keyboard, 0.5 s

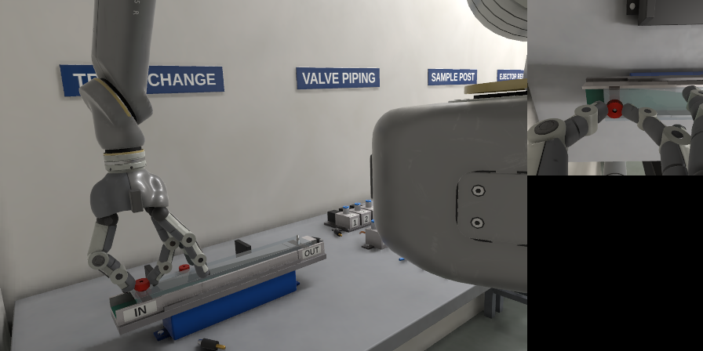R -217 244 545, 0 100 0, 87 0 49, 17, tips 0 -22 175, 30 97 176, 0 19 177, -30 94 176. Base. Camera 361, -1 17 99, 100 7 0

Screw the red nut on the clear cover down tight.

> d1 s1 e59 x15 thumb 0 -3 2 middle 0 5 3
